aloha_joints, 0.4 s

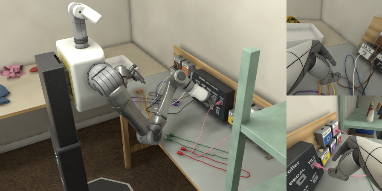R joints 24 6 -24 105 -33 -102 111, 660 -217 986, 62 9 -78, 15 -99 1, 13, tips 15 30 134, 16 71 135, 7 47 75, -11 44 69. L joints -7 24 -29 130 -32 -86 121, 500 301 921, 68 -19 -71, -26 -97 1, 13, tips 15 -30 134, 16 -71 136, 7 -47 80, -11 -43 71. Torso joints 789. Base. Camera -281 -1371 1916, 36 78 -52, 89 -44 -4
[-0.119, 0.422, -0.503, 2.266, -0.553, -1.501, 2.105, 0.12, 0.015, -0.030, 0.134, 0.016, -0.071, 0.136, 0.007, -0.047, 0.080, -0.011, -0.043, 0.071, 0.424, 0.110, -0.416, 1.834, -0.580, -1.774, 1.938, 0.12, 0.015, 0.030, 0.134, 0.016, 0.071, 0.135, 0.007, 0.047, 0.075, -0.011, 0.044, 0.069, 0.789, 0.000, 0.000, 0.000]

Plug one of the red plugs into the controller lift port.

[-0.118, 0.422, -0.503, 2.265, -0.553, -1.502, 2.104, 0.12, 0.015, -0.030, 0.134, 0.016, -0.071, 0.135, 0.007, -0.048, 0.079, -0.011, -0.044, 0.071, 0.279, 0.241, -0.399, 2.105, -0.369, -1.663, 1.725, 0.11, 0.015, 0.031, 0.134, 0.016, 0.071, 0.135, 0.006, 0.048, 0.079, -0.011, 0.044, 0.071, 0.789, 0.000, 0.000, 0.000]
